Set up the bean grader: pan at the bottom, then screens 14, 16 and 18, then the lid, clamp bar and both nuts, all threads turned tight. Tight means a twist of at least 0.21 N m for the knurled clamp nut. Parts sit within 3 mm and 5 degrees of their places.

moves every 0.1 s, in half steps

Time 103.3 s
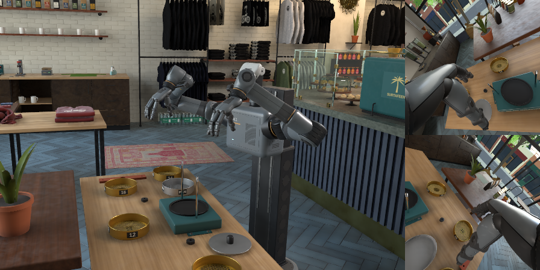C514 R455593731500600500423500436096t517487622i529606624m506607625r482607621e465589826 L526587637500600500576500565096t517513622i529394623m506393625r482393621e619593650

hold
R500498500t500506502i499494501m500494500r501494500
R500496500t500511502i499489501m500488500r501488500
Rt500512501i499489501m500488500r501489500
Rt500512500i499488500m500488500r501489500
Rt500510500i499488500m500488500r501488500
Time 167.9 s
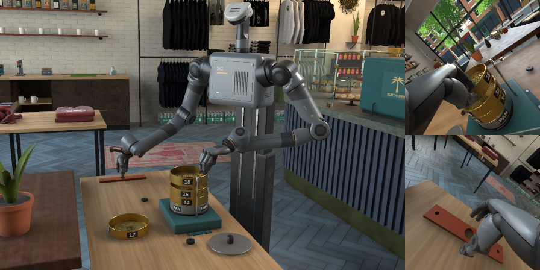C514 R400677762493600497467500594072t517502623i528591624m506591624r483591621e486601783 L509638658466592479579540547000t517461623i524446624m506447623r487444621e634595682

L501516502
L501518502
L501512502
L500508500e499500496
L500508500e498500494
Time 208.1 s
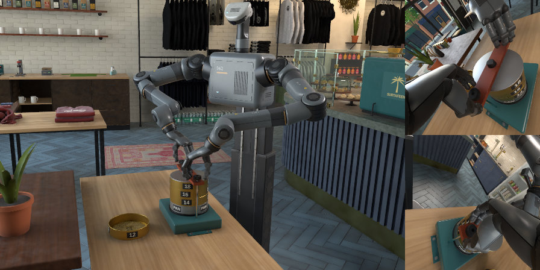C514 R486631674499600500591500458046t517515623i526578625m506578625r485578621e432555761 L502630622500600500597500477046t517485623i526422625m506422624r485422621e610561625

R500498500500466497500 L500500503498472501500
hold
L498500501
hold
R499502498501502502500t500504500i500496500m500496500r500496500 L500502500500502500500t500496500i500505499m500504500r500504500
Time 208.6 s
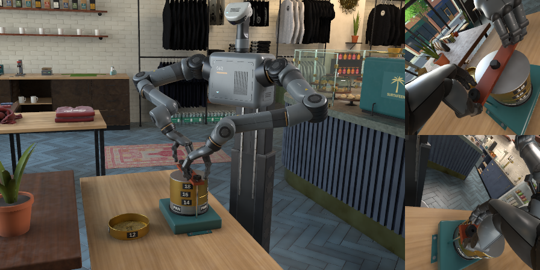C514 R486631674500600500594500466046t517515623i526578625m506578625r485578621e432555758 L502630623500600500599500484046t517485623i526423625m506422624r485422621e612563626

R497502497501506502500t500510500i499490500m500490500r501491500 L501500502500508500500t500490500i499510499m500509500r501510500
R496502498501520502500t500512500i499487500m500488500r501488500 L501500502500518500500t500488500i499512500m500512500r501513500
R497502500500544500500t500511500i499487500m500487500r501488500 L501500502500538500500t500489500i499511500m500512500r501513499
R498502501500568500500t500503500i499493499m500494499r501493500 L500500500500560500500t500490500m500510500r501506499
R501500502500582500500t501506498i500494498m500498498r500495500 L500500500499572498500t500495498i500504498m500501499r500503500
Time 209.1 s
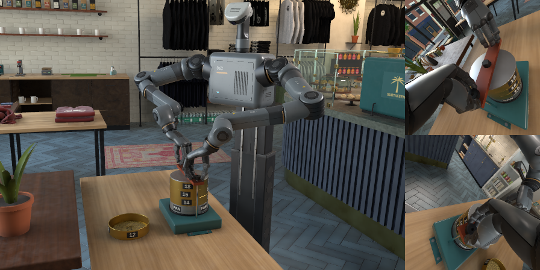C514 R485632673500600501575501434026t516525624i525567626m506566625r486563621e433556764 L502630623500600500588500452024t517474624i525434625m506434626r486437621e608560624

R501500502500590500500t503519494i499488496m500495497e532554570 L502500499500580500500t502482494i499510496m500503497
R501500502498596501500t504529489i499482493m500491496r500498500 L502500499500586500500t503471489i499516494m500507496
R503500500498602501500t505530489i498481493 L501498502500592500500t503471489i499518495m500509497
R502500499498610501500t505530489i498480493m500489496r500498500 L501498502500598500500t503471489i498519494m500511497r500501500
R502498499498616501500 L500498500500604500500
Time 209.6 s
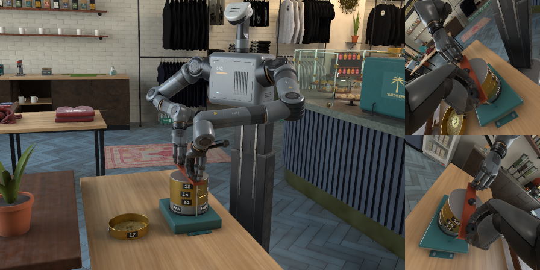C514 R486632673500600502492502400023t515527623i525566625m506567624r486560621e447577778 L502630623499600500523500403022t516472623i525434625m506433625r486438621e589561622

R500500497498620501500 L500498500499606498500r500501500e397490507
R500500497498622501500 L501500502499606498500t505470489
R502498499500614503500 L503500500499600498500
R502498499500596503500 L503500500499584498500
R502498499500568503500 L503500500499560498500e461490510
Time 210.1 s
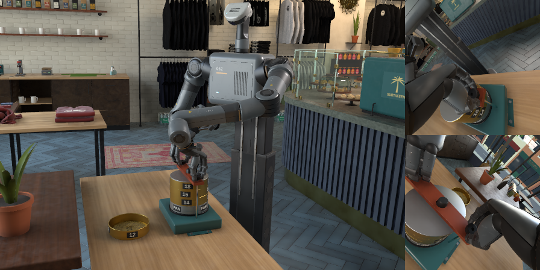C514 R486632673500600500412500452023t515527623i525565625m506566625r486559621e476602769 L502630623500600501440501420022t516473623i525435624m506433625r486439621e567559625

R501498502501532502500 L503498500497530500500
hold
Rt506528490i498482494 L504500502
Rt505521494i499486496m500492498
Rt505521494
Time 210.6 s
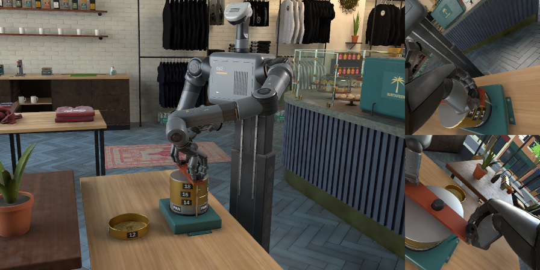C514 R486632673500600501409500459023t516527623i525566625m506566625r486559621e480604766 L502630623499600501434500425022t516473623i525435624m506433625r486439621e565558626

Rm500492497
R503498500
hold
hold
R503498500500498500500t502512497i499492498m500496499 L504498502499496498500t503482495i499510497m500506498
R503498500500490500500t500501500i500499500m500499500 L504498502499488498500t500498500i500501500m500501500
